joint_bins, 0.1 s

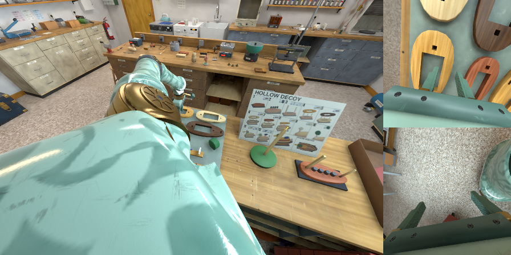R joints -39 0 8 104 19 -100 36, 16 -340 735, -37 -26 -89, 9 94 -31, 110. L joints 51 84 -100 52 139 -56 -66, 225 724 896, 0 0 -100, -59 -80 0, 41. Torso joints 449. Base. Head 69 48. Camera 61 74 1484, 24 62 -75, 93 -36 0

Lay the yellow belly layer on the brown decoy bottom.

128 128 128 128 128 128 128 255 127 126 128 126 130 129 127 95 128 128 128 128 128 128
